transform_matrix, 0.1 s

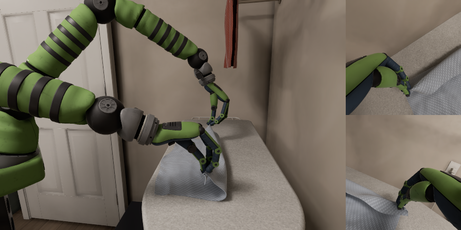R 558 573 959, 12 50 -86, 59 66 46, 0, tips 15 36 146, 23 44 144, 6 47 144. L 305 843 967, -16 -16 -97, -69 -69 23, 0, tips 14 -32 146, 23 -43 144, 6 -45 144. Camera 907 253 1195, -81 54 -23, 57 82 -4
right matrix: -0.797 0.592 0.122 0.558 0.566 0.660 0.495 0.573 0.212 0.464 -0.860 0.959; gripper: 0.000; thumb: 0.015 0.036 0.146; index: 0.023 0.044 0.144; middle: 0.006 0.047 0.144
left matrix: 0.705 -0.691 -0.161 0.305 -0.709 -0.686 -0.161 0.843 0.001 0.228 -0.974 0.967; gripper: 0.000; thumb: 0.014 -0.032 0.146; index: 0.023 -0.043 0.144; middle: 0.006 -0.045 0.144

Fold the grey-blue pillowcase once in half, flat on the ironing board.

right matrix: -0.772 0.636 -0.003 0.527 0.592 0.720 0.362 0.550 0.232 0.277 -0.932 0.949; thumb: 0.016 0.045 0.145; index: 0.022 0.040 0.142; middle: 0.006 0.044 0.142
left matrix: 0.704 -0.688 -0.176 0.271 -0.710 -0.684 -0.171 0.814 -0.003 0.245 -0.970 0.949; thumb: 0.016 -0.041 0.146; index: 0.022 -0.039 0.142; middle: 0.006 -0.041 0.142
